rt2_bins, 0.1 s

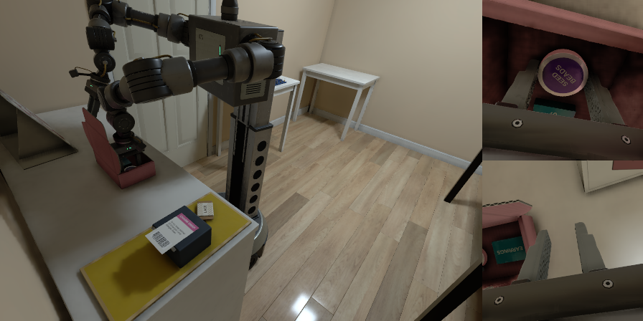R 553 -196 975, 42 8 -90, 18 -98 0, 30. L 492 35 825, -1 0 -100, 98 17 -1, 53. Base. Camera 639 868 1407, -53 -64 -55, -80 59 9

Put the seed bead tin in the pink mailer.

0 128 128 128 128 128 128 186 128 128 128 128 128 128 139 128 128 128
